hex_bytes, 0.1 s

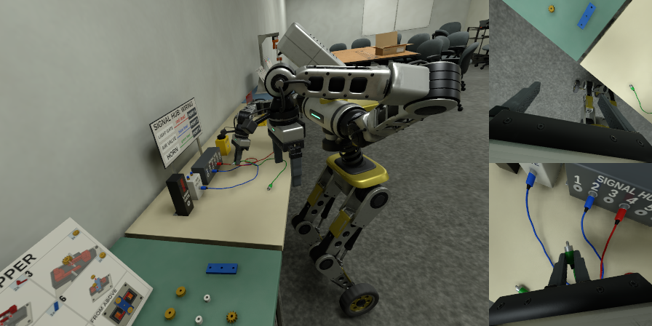R -111 508 997, -31 94 -13, -38 1 93, 14. L 62 293 502, 0 100 0, -20 0 98, 110. Base. Camera 599, -7 46 88, 99 14 0

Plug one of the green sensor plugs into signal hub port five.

82594E8397628029A6FFF800800800800800800000800800800
